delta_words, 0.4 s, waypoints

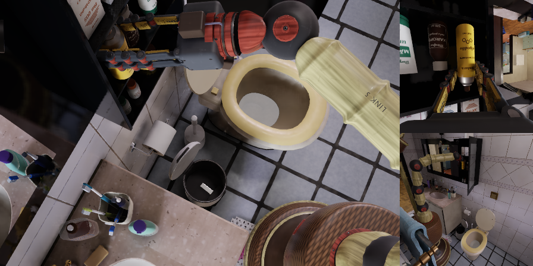R -134 666 329, -95 30 8, -9 0 -100, 43. Camera 2135, 0 97 26, 100 0 0

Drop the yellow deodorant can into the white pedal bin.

R right 90 down 10 near 9 tipnear 1 cw 2 tipright 2 close 9
